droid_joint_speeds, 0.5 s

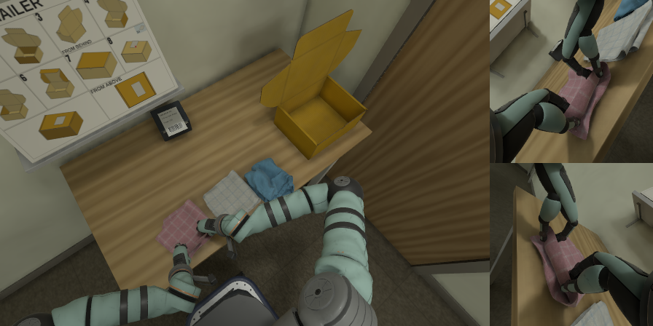R joints 37 62 -67 125 35 -53 62, 376 -146 27, 5 4 -100, 78 62 7, 0, tips 14 35 106, 18 47 105, 4 46 107. L joints 77 19 -103 112 51 -100 144, 352 -47 25, 6 -2 -100, -97 23 -6, 0, tips 14 -40 103, 18 -52 105, 4 -53 105. Torso joints 266. Base. Camera 196 -133 897, 32 -28 -91, -60 -80 3

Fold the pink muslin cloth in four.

[-0.06, 0.02, 0.03, 0.05, -0.07, -0.01, 0.05, 0.72, -0.003, -0.073, 0.014, 0.001, 0.047, 0.009, 0.000, 0.045, 0.006, -0.02, -0.02, 0.00, 0.04, 0.01, -0.14, 0.09, 0.71, -0.003, 0.068, 0.015, 0.002, -0.031, 0.007, -0.001, -0.020, 0.004, 0.000, 0.000, 0.000, 0.000]
